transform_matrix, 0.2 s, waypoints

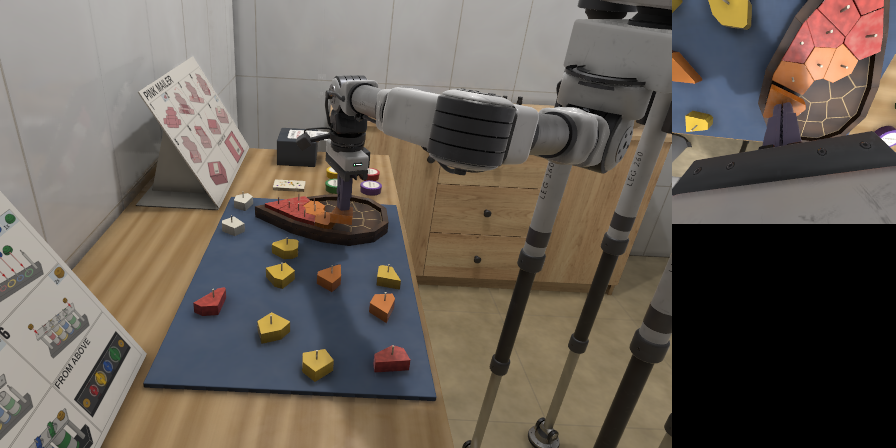R 574 -255 86, -1 0 -100, -4 -100 0, 1. Base. Camera 967 584 531, -36 -80 -47, -92 39 5
matrix: 0.999 -0.037 -0.005 0.574 -0.037 -0.999 -0.003 -0.255 -0.005 0.004 -1.000 0.086; gripper: 0.001
base: 0.000 0.000 0.000

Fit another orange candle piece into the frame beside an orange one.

matrix: 0.999 -0.032 -0.007 0.575 -0.032 -0.999 -0.001 -0.257 -0.007 0.001 -1.000 0.077; gripper: 0.000
